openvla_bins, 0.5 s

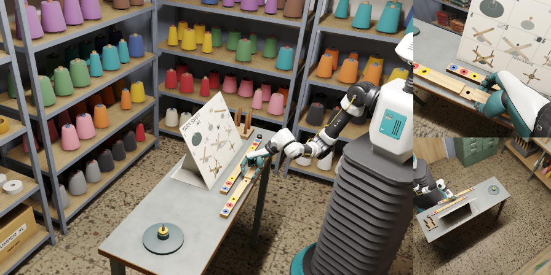R 192 165 1682, -20 96 20, -91 -26 33, 26, tips 16 29 124, 23 70 125, 7 69 126, -9 41 57, -21 41 52. Base. Camera 1044, 6 -85 -52

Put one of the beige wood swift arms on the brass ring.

98 94 92 126 153 142 29 128 131 126 128 127 128 128 126 127 128 130 127 128 128 128 128 128 128
